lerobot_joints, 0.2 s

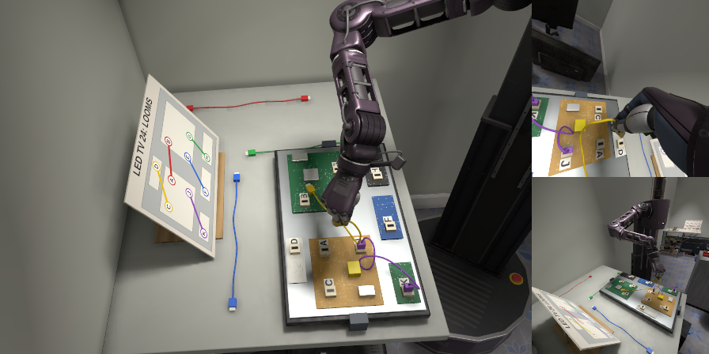R joints 48 62 -66 102 46 -55 50, 505 -269 220, -7 6 -100, 100 -4 -7, 0, tips 13 35 106, 14 44 106, 6 38 53, -9 36 47, -18 35 43. Torso joints 870. Base. Camera 1019 -71 1040, -50 -38 -78, -55 83 -6
{"j1.pos": 48.2, "j2.pos": 62.1, "j3.pos": -66.2, "j4.pos": 102.4, "j5.pos": 46.0, "j6.pos": -55.0, "j7.pos": 50.3, "grip.pos": 0, "thumb_x.pos": 12.8, "thumb_y.pos": 34.9, "thumb_z.pos": 105.8, "index_x.pos": 14.4, "index_y.pos": 44.5, "index_z.pos": 105.9, "middle_x.pos": 5.6, "middle_y.pos": 37.9, "middle_z.pos": 52.9, "ring_x.pos": -8.5, "ring_y.pos": 36.3, "ring_z.pos": 46.8, "little_x.pos": -18.3, "little_y.pos": 35.1, "little_z.pos": 42.7, "t1.pos": 870.5, "forward.pos": 0.0, "left.pos": 0.0, "turn_left.pos": 0.0}

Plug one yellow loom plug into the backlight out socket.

{"j1.pos": 48.8, "j2.pos": 59.6, "j3.pos": -64.1, "j4.pos": 95.1, "j5.pos": 55.1, "j6.pos": -52.1, "j7.pos": 49.5, "grip.pos": 0, "thumb_x.pos": 14.5, "thumb_y.pos": 57.9, "thumb_z.pos": 96.7, "index_x.pos": 17.5, "index_y.pos": 22.8, "index_z.pos": 96.1, "middle_x.pos": 5.6, "middle_y.pos": 37.5, "middle_z.pos": 53.3, "ring_x.pos": -9.0, "ring_y.pos": 35.7, "ring_z.pos": 47.2, "little_x.pos": -17.7, "little_y.pos": 34.4, "little_z.pos": 43.3, "t1.pos": 870.4, "forward.pos": 0.0, "left.pos": 0.0, "turn_left.pos": 0.0}
